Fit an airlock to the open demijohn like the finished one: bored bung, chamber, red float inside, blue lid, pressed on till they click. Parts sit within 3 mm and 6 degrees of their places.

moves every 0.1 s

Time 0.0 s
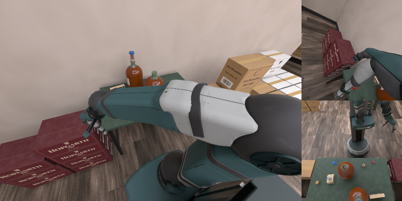C546 R434614315500600499411500546096t515488623i521606624m504606625e537535268

hold
Rm500498500
Ri498500500m500481499
Ri496500500m500456485
Ri495500500m501445462
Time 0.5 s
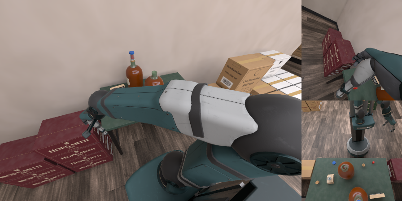C546 R434614315500600499411500546086t515488623i518605624m504573618e537535268

Rm502458456
Ri498500500m502482468
hold
Rm500499494
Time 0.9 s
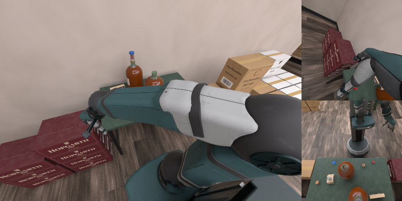C546 R434614315500600499411500546071t515488623i516605624m506544578e537535268

Rt500501500i499499500m500500496
R503503505499503501500t500511501i499489501
R507507513498508502500t500514501m500500498
R511510521497512503500t500515501i500486501
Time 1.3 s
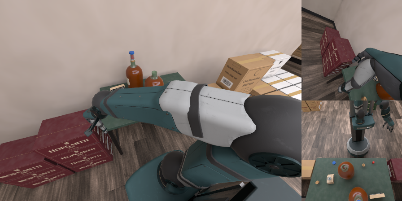C546 R436616319498600497415499553055t515499624i515595625m506544575e537535267

R513513527497515505500t500503500i500497500
R515516530497517505500t500514501i501484501m500500498
R517516531497518505500t500504500i500496500m501500500
R518516532497518506500t501519499i501484500m500500499
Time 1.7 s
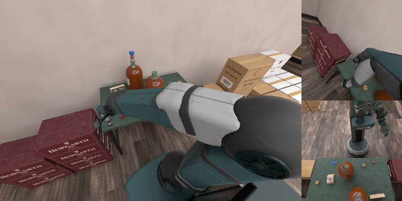C546 R441623330489599494431497573039t515509625i515583626m506544573e534535266

R518516533498518506500t500498499i500502499m500500501
R518517533498517506500i500504500
R519517533498518506500
R519517534498518507500
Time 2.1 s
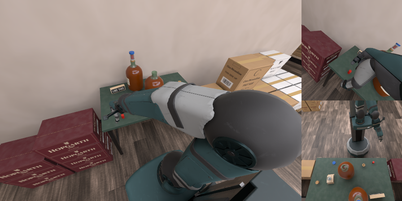C546 R448629343478597494453494588041t515508624i515586626m506544574e529534268

R520518534498518507500
R520518534498517507500
R521518534499517507500
R521519534499517508500
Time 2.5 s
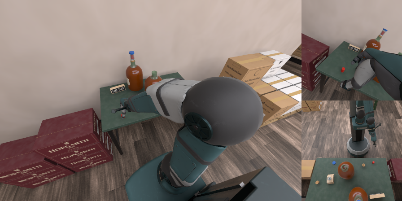C546 R455637357466594498477494597042t515507624i515586626m506544574e522534275

R522520534499517508500
R522521534500517508500
R523522534500517509500
R523523533500517509500
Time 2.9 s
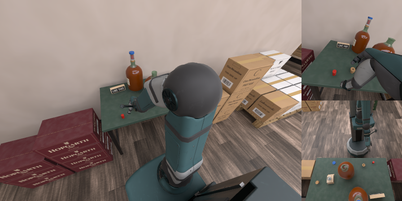C546 R463646371455589507503494600042t515507624i515586626m506544574e516535287

R524524533501517509500
R524525534501517510500
R524525534501516510500
R525526535502516510500
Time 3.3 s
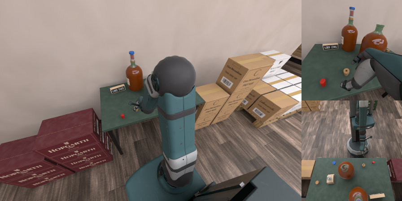C546 R471656385446582519527496596042t515507624i515586626m506544574e511539303

R525527535502516511500
R521531535502514511500
R516536533502512510500
R508536527502509508500
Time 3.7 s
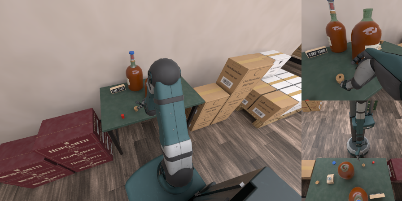C546 R478669399439572531545499589042t515507624i515586626m506544574e508550323

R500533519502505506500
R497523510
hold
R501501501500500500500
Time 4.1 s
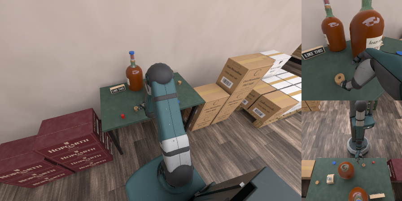C546 R477677403437569534547500588042t515507624i515586626m506544574e506559334

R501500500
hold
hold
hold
